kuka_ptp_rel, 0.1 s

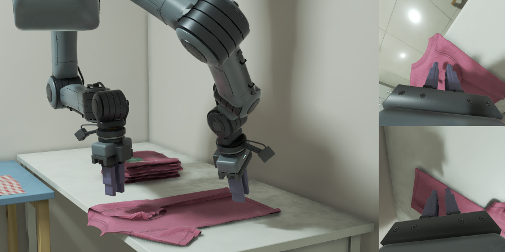R joints 49 49 -93 107 -32 -31 -16, 403 -142 76, 28 32 -91, -60 -68 -42, 20. L joints -1 21 -77 115 1 -97 25, 127 -3 71, 4 6 -100, 78 62 7, 20. Torso joints 549. Base. Camera -73 -1410 437, 26 95 -15, 96 -27 0

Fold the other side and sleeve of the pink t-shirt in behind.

SET_base({forward 0.1, left 16.5, turn_left -3.46})
